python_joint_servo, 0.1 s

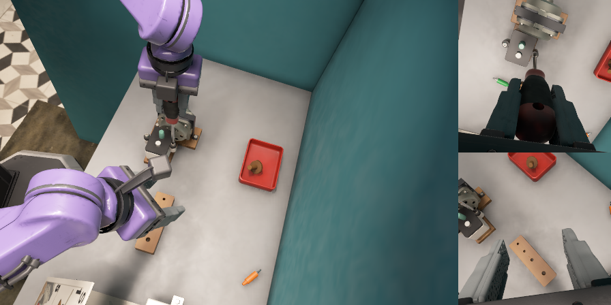R joints 105 61 85 101 81 72 -24, 591 -209 228, 42 41 -81, 70 -72 0, 60. L joints 118 -6 60 48 -15 -106 -14, 582 -29 230, 0 0 -100, 100 -4 0, 32. Torso joints 748. Camera 640 -404 788, 9 46 -88, 99 6 13
right.servo_j([1.827, 1.064, 1.490, 1.763, 1.416, 1.251, -0.426])
right.gripper.move(0.060)
left.servo_j([2.059, -0.097, 1.048, 0.840, -0.256, -1.843, -0.238])
left.gripper.move(0.032)
torso.move(0.748)

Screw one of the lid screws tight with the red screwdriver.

right.servo_j([1.827, 1.063, 1.490, 1.761, 1.417, 1.252, -0.427])
left.servo_j([2.008, -0.066, 1.158, 0.847, -0.347, -1.896, -0.675])
left.gripper.move(0.001)
